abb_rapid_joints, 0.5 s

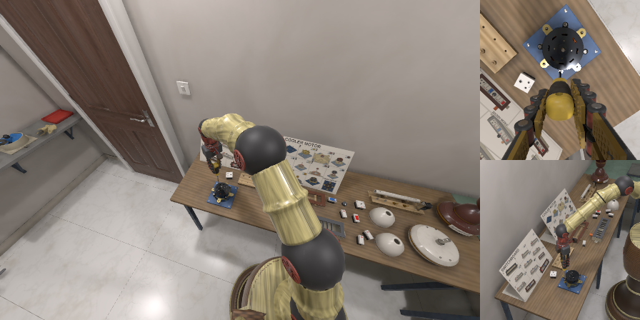R joints -34 29 21 73 0 57 -7, 595 375 235, -1 -1 -100, -64 76 0, 31. Torso joints 271. Base. Camera 54 202 958, 64 4 -77, 7 -100 0
MoveAbsJ [-33.5,28.9,21.2,73.3,-0.1,56.8,-6.6], vmax, fine, tool0;
g_MoveTo 30.6;
Set_torso [270.9];
Set_base [0.0,0.0,0.0];

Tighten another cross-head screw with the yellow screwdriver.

MoveAbsJ [-33.7,29.0,21.6,73.0,-0.6,56.7,60.9], vmax, fine, tool0;
g_MoveTo 21.5;
Set_base [0.1,-0.1,0.0];
